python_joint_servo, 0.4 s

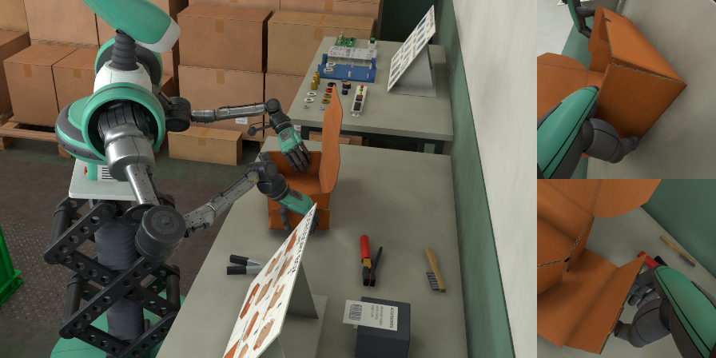R joints 26 62 -33 124 37 -67 54, 473 -225 61, -1 13 -99, 100 -5 -2, 31, tips 15 24 124, 21 69 125, 4 70 125, -13 71 121, -28 73 109. L joints 31 30 -19 85 81 -69 -100, 562 153 23, 48 -22 -85, 17 97 -16, 5, tips 15 -32 125, 21 -51 125, 4 -52 125, -12 -54 122, -28 -56 109. Torso joints 236. Base. Camera 158 -1586 993, 15 86 -49, 99 -16 2
right.servo_j([0.455, 1.075, -0.573, 2.157, 0.654, -1.170, 0.946])
right.gripper.move(0.031)
right.move_thumb(0.015, 0.024, 0.124)
right.move_index(0.021, 0.069, 0.125)
right.move_middle(0.004, 0.070, 0.125)
right.move_ring(-0.013, 0.071, 0.121)
right.move_little(-0.028, 0.073, 0.109)
left.servo_j([0.548, 0.521, -0.326, 1.478, 1.415, -1.209, -1.738])
left.gripper.move(0.005)
left.move_thumb(0.015, -0.032, 0.125)
left.move_index(0.021, -0.051, 0.125)
left.move_middle(0.004, -0.052, 0.125)
left.move_ring(-0.012, -0.054, 0.122)
left.move_little(-0.028, -0.056, 0.109)
torso.move(0.236)
base.move(0.000, 0.000, 0.000)

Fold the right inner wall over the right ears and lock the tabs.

right.servo_j([0.428, 1.001, -0.634, 2.098, 0.529, -1.141, 0.962])
right.move_thumb(0.015, 0.023, 0.125)
right.move_index(0.021, 0.071, 0.125)
right.move_little(-0.027, 0.072, 0.109)
left.servo_j([0.531, 0.512, -0.319, 1.456, 1.431, -1.196, -1.788])
left.gripper.move(0.000)
left.move_thumb(0.017, -0.051, 0.119)
left.move_index(0.020, -0.045, 0.121)
left.move_middle(0.005, -0.047, 0.122)
left.move_ring(-0.012, -0.051, 0.121)
left.move_little(-0.027, -0.053, 0.109)
